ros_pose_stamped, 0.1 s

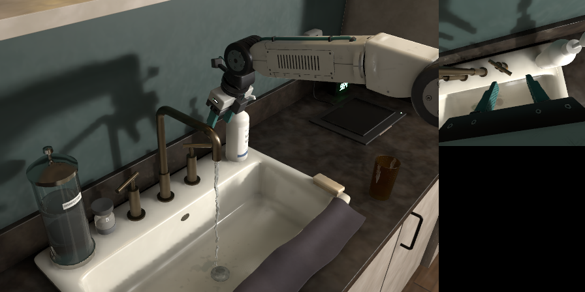R 789 540 1084, 27 27 -92, 71 -71 0, 58. Camera -175 582 1634, 84 -4 -54, -4 -100 1
pose: {position: {x: 0.7894, y: 0.5397, z: 1.0844}, orientation: {x: -0.906, y: -0.375, z: -0.181, w: 0.072}}
gripper: {position: 0.0583}

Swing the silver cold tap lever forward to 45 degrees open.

pose: {position: {x: 0.7540, y: 0.5022, z: 1.0982}, orientation: {x: -0.906, y: -0.376, z: -0.179, w: 0.069}}
gripper: {position: 0.0983}
